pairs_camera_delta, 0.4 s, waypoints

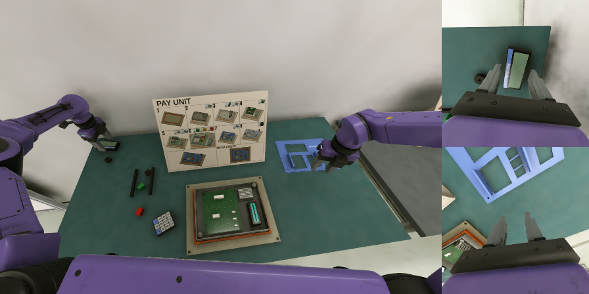R 357 73 588, 0 59 81, 97 19 -14, 39. L -531 -19 760, 0 59 80, 7 -80 59, 58. Base. Camera 634, 0 -59 -81

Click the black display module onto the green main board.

R: position x=+0 y=+0 z=+0 rotation rx=-0.1 ry=+0.1 rz=-0.1 | L: position x=+0 y=+8 z=+11 rotation rx=+0.3 ry=-0.1 rz=+0.1 | base forward=+0 left=+0 turn_left=+0.0
